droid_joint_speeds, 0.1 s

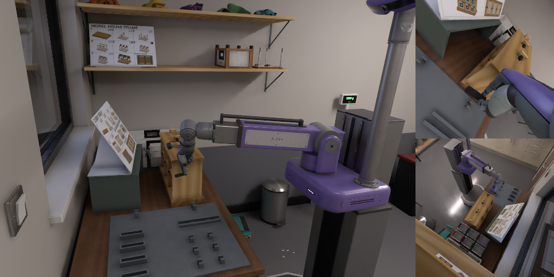R joints 14 93 76 -26 -89 68, 590 -201 219, -12 19 -97, 8 -98 -20, 0, tips 15 41 121, 16 63 122, 7 34 74, -8 28 65, -17 31 56. Torso joints 710. Base. Camera 821 924 757, -27 -91 -31, -96 28 3

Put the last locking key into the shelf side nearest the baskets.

[0.30, 0.29, 0.077, 0.39, -0.05, -0.98, 1.00, 0.000, 0.000, 0.000, 0.000, 0.000, 0.000, 0.000, -0.002, -0.010, 0.001, 0.009, -0.009, 0.000, 0.000, 0.000, 0.000, 0.000, 0.000, 0.00]
